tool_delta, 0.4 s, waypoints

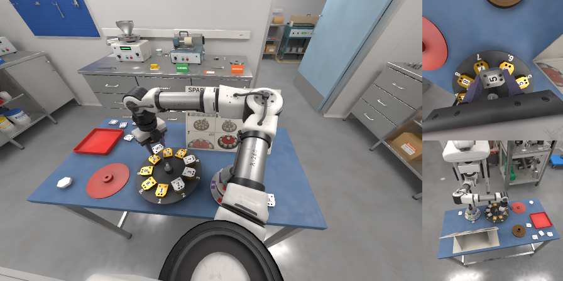R -225 450 390, -1 100 0, 64 1 77, 46. Base. Head 8 46. Camera 554, 0 72 69, 100 0 0

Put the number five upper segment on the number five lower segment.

R442561507500500472490 B500500500
